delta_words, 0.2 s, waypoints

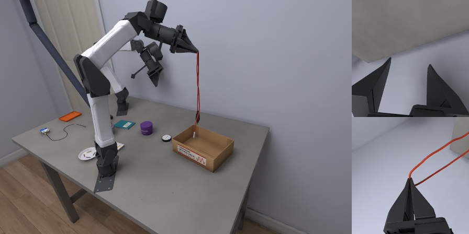R 62 123 717, 93 35 -8, -31 90 31, 2. L -150 384 1149, 47 88 -9, -16 19 97, 75. Camera 558, -3 48 88, 100 5 0

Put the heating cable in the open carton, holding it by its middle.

R right 0 tipaway 0 close 2 L right 0
